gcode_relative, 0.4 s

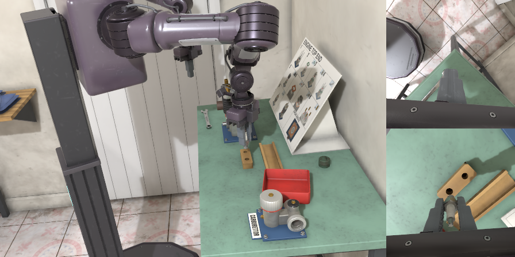R 385 -186 92, 0 0 -100, 91 41 0, 20. L 427 321 152, 0 0 -100, 97 25 0, 0. Base. Camera -166 -1191 755, 31 83 -47, 91 -41 -11

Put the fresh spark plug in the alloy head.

T1 G91 G1 X9.9 Y22.1 Z51.0 A0.1 B0.0 C37.6 S0.0
T2 G91 G1 X0.0 Y0.0 Z0.0 A0.0 B0.0 C0.0 S0.4
